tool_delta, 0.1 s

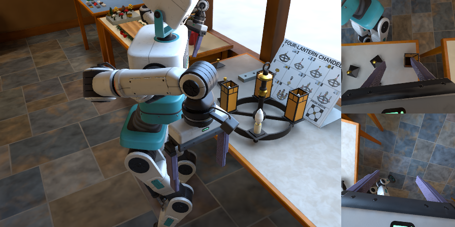R 40 557 519, 0 100 0, -85 0 -53, 128. L 67 738 1602, -31 93 -22, -55 1 84, 86. Base. Camera 1701, -3 59 81, 100 5 0

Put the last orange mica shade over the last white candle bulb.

R500500500 L496542508494504509500 B500500500
